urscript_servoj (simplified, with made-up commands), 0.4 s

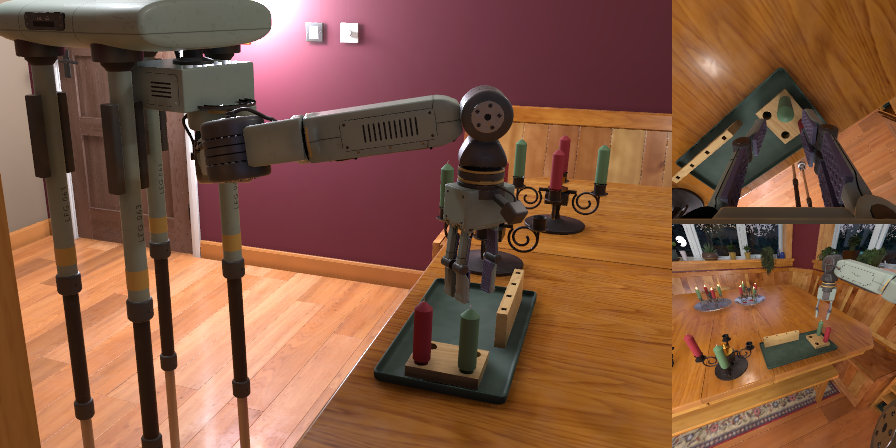R joints 50 103 -83 75 -79 100 55, 809 -116 938, -1 0 -100, -47 -88 1, 45. Torso joints 617. Base. Camera 1164 -1002 1324, -53 79 -30, 83 56 0
servoj([0.8683, 1.7912, -1.4553, 1.3116, -1.3861, 1.7438, 0.9580])
rq_move(160)
set_torso([0.617])
set_base([0.000, 0.000, 0.0000])

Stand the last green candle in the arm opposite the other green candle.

servoj([0.8753, 1.7804, -1.4595, 1.3180, -1.3948, 1.7278, 0.9470])
